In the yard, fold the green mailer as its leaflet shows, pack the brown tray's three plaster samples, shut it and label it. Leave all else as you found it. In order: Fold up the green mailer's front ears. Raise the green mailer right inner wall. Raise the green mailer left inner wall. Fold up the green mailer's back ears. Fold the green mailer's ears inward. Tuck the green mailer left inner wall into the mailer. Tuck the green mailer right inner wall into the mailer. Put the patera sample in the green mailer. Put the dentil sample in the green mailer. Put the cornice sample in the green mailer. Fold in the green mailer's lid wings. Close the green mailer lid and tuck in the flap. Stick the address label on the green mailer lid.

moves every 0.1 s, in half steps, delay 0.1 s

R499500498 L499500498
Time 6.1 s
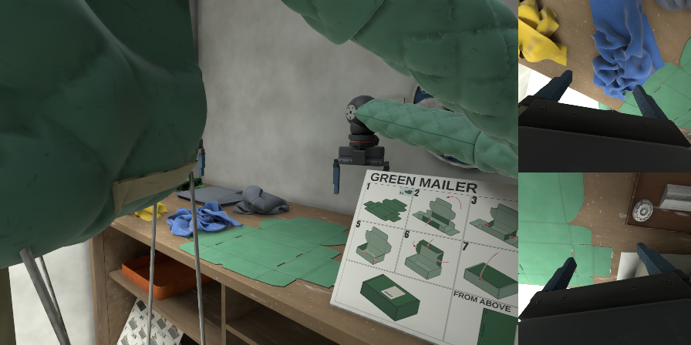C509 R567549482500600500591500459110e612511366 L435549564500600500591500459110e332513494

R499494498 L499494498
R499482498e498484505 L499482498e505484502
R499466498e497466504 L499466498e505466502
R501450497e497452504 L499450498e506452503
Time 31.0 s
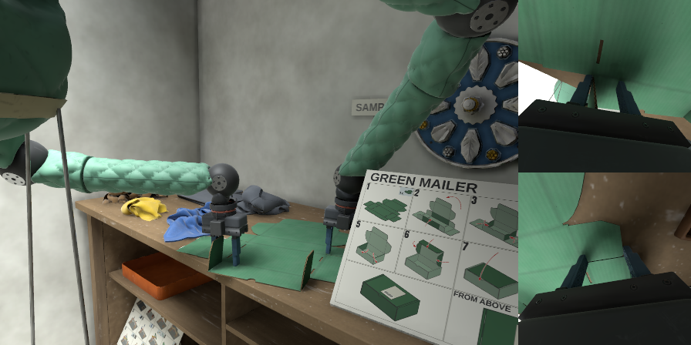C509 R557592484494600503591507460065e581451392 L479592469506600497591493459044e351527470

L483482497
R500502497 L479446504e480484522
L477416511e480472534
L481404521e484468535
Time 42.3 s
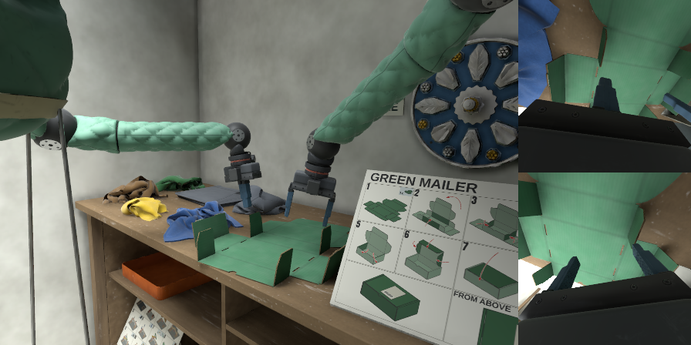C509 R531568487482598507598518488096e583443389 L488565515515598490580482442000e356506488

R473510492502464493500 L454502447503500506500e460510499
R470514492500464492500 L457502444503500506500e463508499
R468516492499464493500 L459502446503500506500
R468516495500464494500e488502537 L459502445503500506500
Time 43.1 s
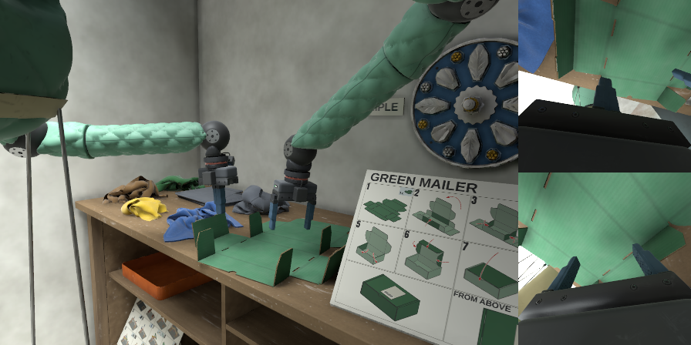C509 R520574485490600501591509540096e579445400 L471566492507600495581491442000e340512486

R470516495502464493500 L459504446504500504500
R472516497502464493500e484504538 L459508445503500506500e475508494
R472516497502464493500 L463516450503500506500
R469516497502462493500 L464526454503500506500
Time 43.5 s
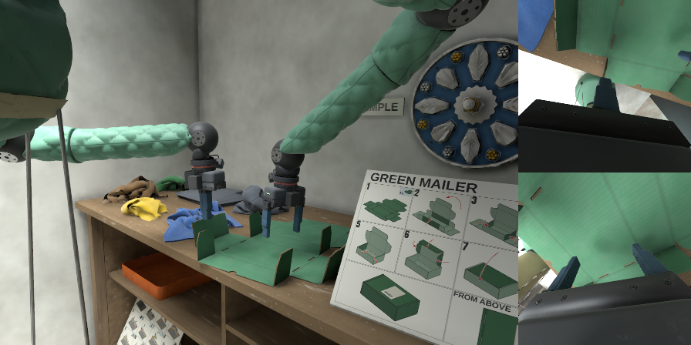C509 R514578485495600500578504563096e576445407 L463567481504600497581495442000e334514484

R469516497502462493500 L470536457504500507500
R472516497500466494500 L474538464506502506500
R482510495500478494500 L482528476
R492504497500492497500 L492512491
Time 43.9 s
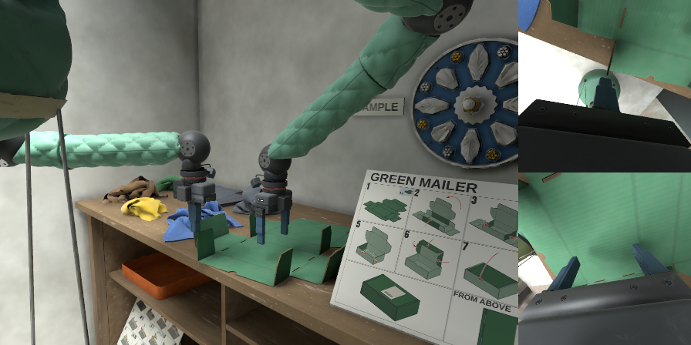C509 R509581484499600500559501581096e574447412 L457574473500600500581500441000e331517481

hold
hold
hold
hold
hold
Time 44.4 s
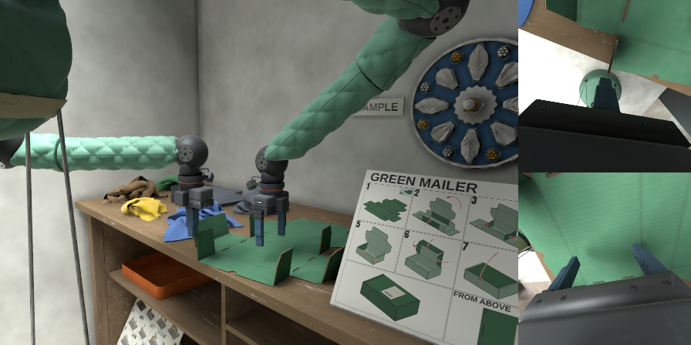C509 R508581484500600500558500581096e574447412 L457575473500600500581500441000e331517481

L497500500
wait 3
R500530494 L500502500
R503558489e487528515 L503504500500498500500
R500556489e487528515 L503506500
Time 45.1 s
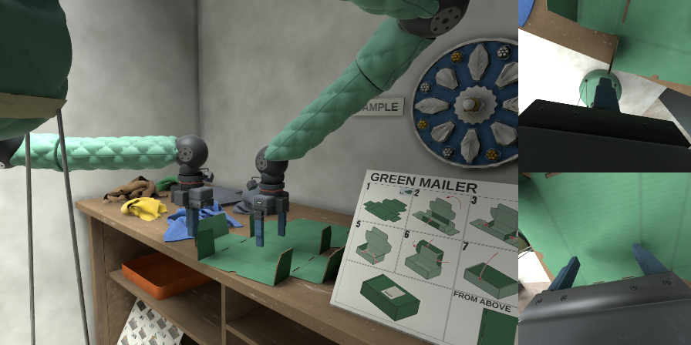C509 R508585484500600500558500581096e572450413 L457575473500600500581500441000e332517481

R499534496e490518513 L503506500
R496524499e491514511 L501506499
R499522499e491514511 L503504497
R499520499e493512510 L504506499
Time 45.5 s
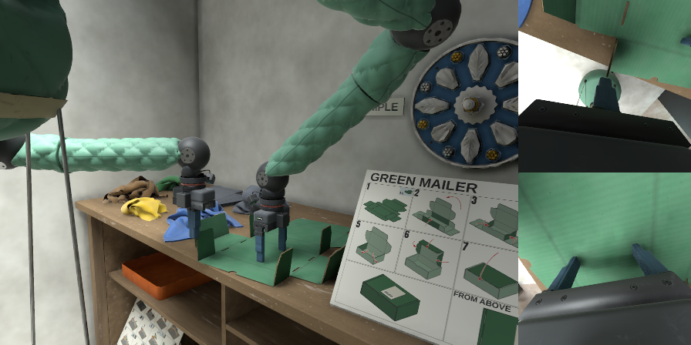C509 R509592483500600500558500581095e571452415 L458576474500600500581500442000e333518481

L504506501
L503508503
L504506507
L512492521
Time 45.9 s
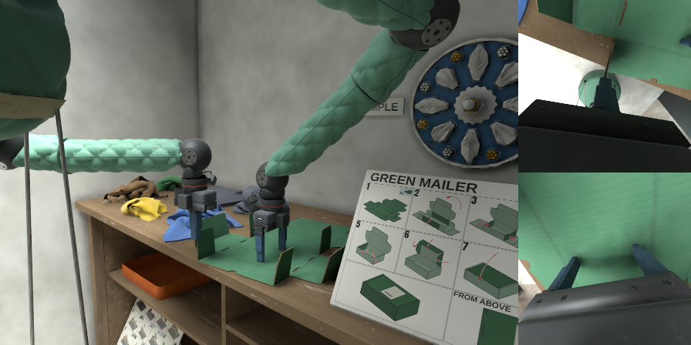C509 R509592483500600500558500581095e571452415 L459577474500600500581500442000e334518480

L522476537500498500500
L530474549e531476520
L536482554e535476519
L537494553e537482515
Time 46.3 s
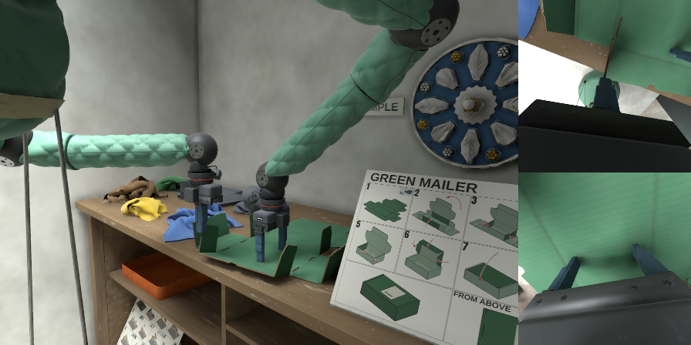C509 R509592483500600500559500581096e571452415 L464572481499600499582500442000e339514484

L534506553e535486511
L533516552
L532526550
L529534544
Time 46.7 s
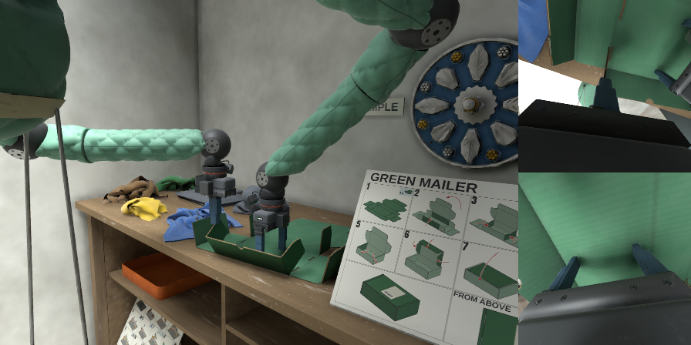C509 R509592483500600500559500581096e571452415 L471572491500600500582500442000e347511486

L525534540
L518496530
L517450526
L529440544
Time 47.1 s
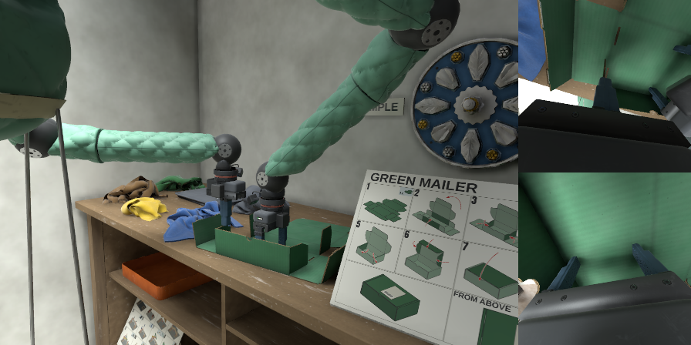C509 R509592483500600500559500581096e571452415 L477572499499600500582500442000e353509487

L544464566e555460519
L554486579e570460513
L559496582e579464504
L558500583e585466499
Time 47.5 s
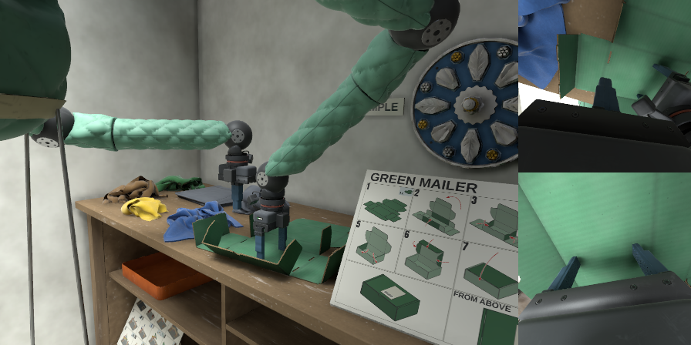C509 R509592483500600500559500581096e571452415 L487565513499600500582500442000e366501490

L558502583e588462496
L558506583
L554516576
L536544552
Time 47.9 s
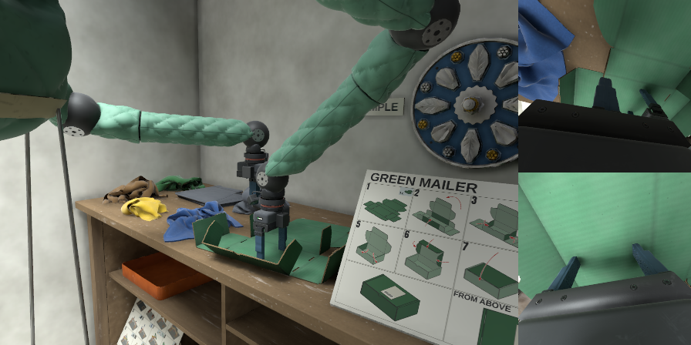C509 R509592483500600500559500581096e571452415 L499567531499600499582500442000e385494487

L512566521
R497520497 L496556501
L490528490
L481496474506500494500
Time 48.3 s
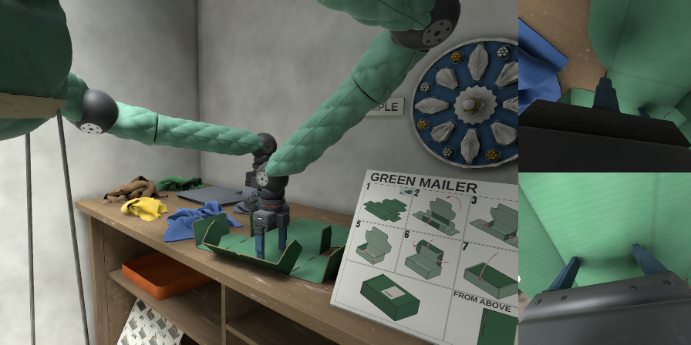C509 R509592483500600500559500581096e571452415 L502577535500600499582500442000e390496484

L470476460511500492500e420520524
L461476451517500489500
L459486445520500486500
L459500440520500483500
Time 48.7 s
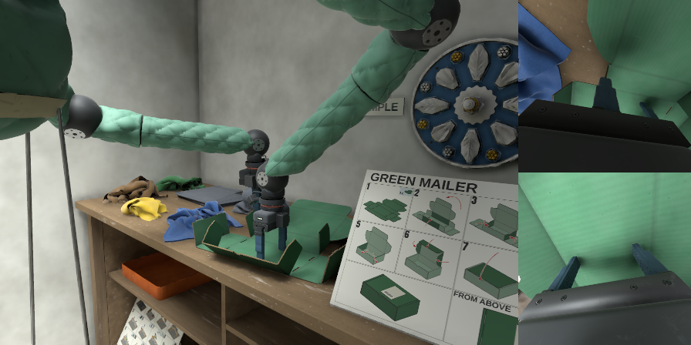C509 R509592483500600500558500581096e571452415 L497571528507599510582501442000e370500489

L459508440520500483500
L459520443521502485500
L461530446523500483500
L464540451523500483500e435538482
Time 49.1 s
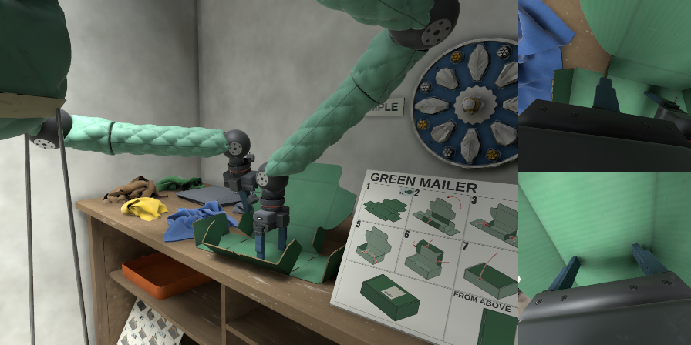C509 R509592483500600500558500581096e571452415 L489571517519595527581500442000e353508488

L467544454521500485500
L479534476513500490500
L492520491
L499508501
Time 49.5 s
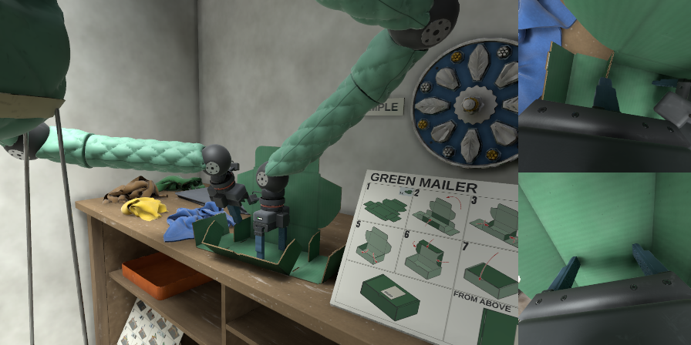C509 R509592483500600500558500581096e571452415 L484576509527589538582500442000e345513485

hold
R497516497
R497500497
R497476494
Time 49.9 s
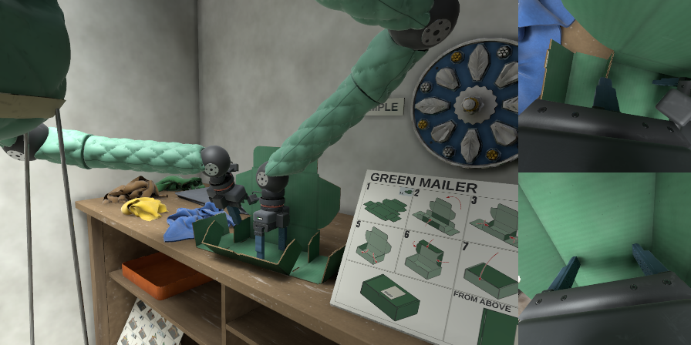C509 R509592483500600500558500581096e571452415 L484576509527589538582500442000e344513485

R490440481
R485410467504500499496e526456461
R485410445e532452447
R491420428
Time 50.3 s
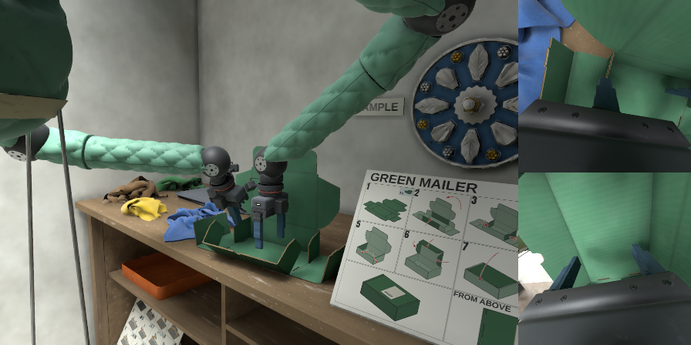C509 R507577477501600502558498581092e577444406 L484576509527588538582500442000e344513485

R503436414501500499500e537480409
R519450413503500497500e536496390
R543468412
R559492423501500499500
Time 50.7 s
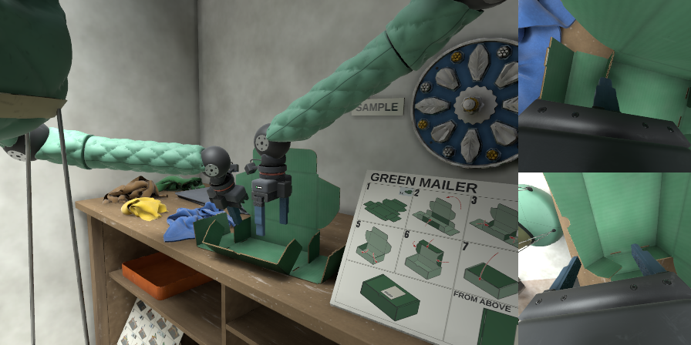C509 R511565459502600503558496581092e584441384 L484576509527588538582500442000e344513485

R559532460501500499500
R550560494503500497500
R536544518
R528510529
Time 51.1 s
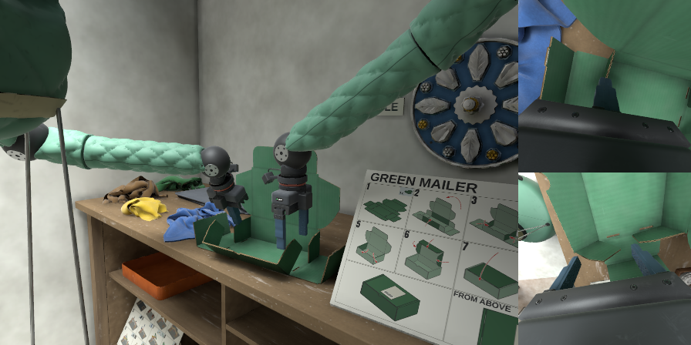C509 R522573456503600505558494581092e585442377 L484576509527589538582500442000e344513485

R523496533
R525502534e495498524
R526508536e495498527
R525514537e492504532
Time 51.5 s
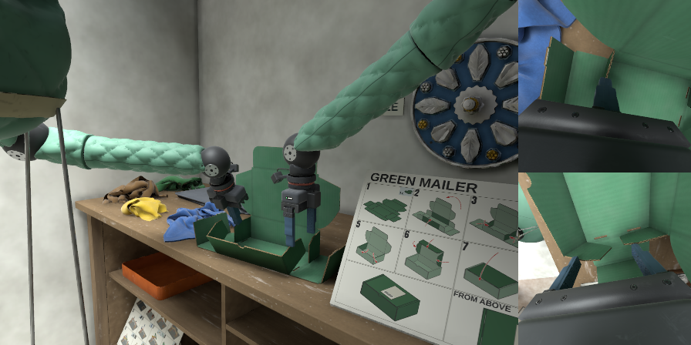C509 R528572463502600504558495581092e585441380 L484577509527588538582500442000e345513485

R523520533
R522524529501500499495
R512522516
R503514503499500499495
